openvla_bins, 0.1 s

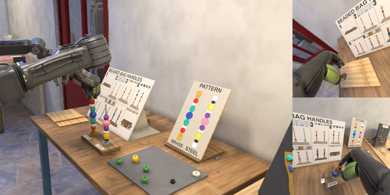R -234 -6 1237, -2 83 55, 100 1 1, 5, tips 15 31 125, 16 59 126, 7 44 71, -10 41 63, -21 40 57. L -444 -76 1476, -1 96 28, -60 22 -77, 25, tips 15 -27 125, 23 -67 125, 6 -66 126, -10 -40 66, -21 -39 60. Base. Camera 547, 2 -96 -27

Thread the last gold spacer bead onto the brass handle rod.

128 128 128 128 128 128 0 128 128 128 128 128 128 128 128 128 128 128 128 128 128 128 128 128 128 128 128 128 66 128 128 128 128 128 128 128 128 128 128 128 128 128 128 128 128 128 128
